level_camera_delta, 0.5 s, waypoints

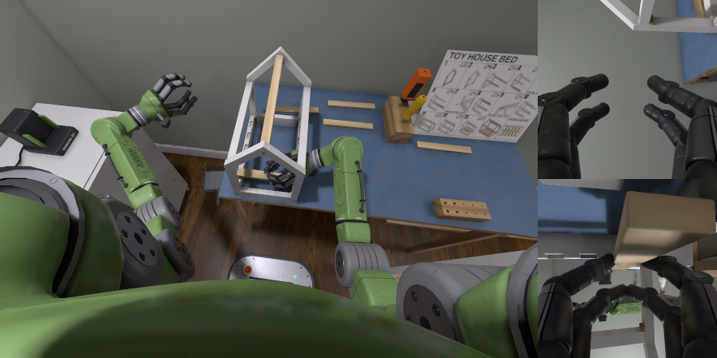R 3 644 335, -87 49 -4, 4 -1 -100, 25, tips 19 -19 147, 18 21 146, -18 4 142, -18 -7 143. L -261 492 559, 74 0 67, 0 100 0, 40, tips 18 28 146, 18 -28 146, -18 -28 147, -18 28 147. Base. Camera 725, 0 90 44, 100 0 0

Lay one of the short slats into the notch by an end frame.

R502514500500500500485t500519492i500474489m500488494r500513493 L500500500500500500501t500501500i500500500m500500500r500500500 B500500500
